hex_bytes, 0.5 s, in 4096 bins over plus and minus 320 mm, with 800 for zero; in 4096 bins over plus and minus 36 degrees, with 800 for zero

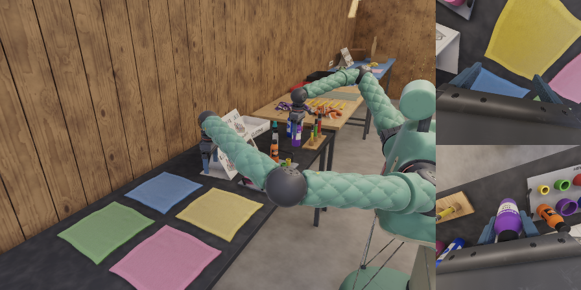R 422 605 1560, 0 100 -1, -60 0 -80, 47. L -60 590 1160, 0 100 0, -31 0 -95, 110. Base. Camera 774, -2 39 92, 100 5 0

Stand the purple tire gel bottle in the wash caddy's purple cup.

835A1C7B68087E67FF9F47FE805803800800800000800800800
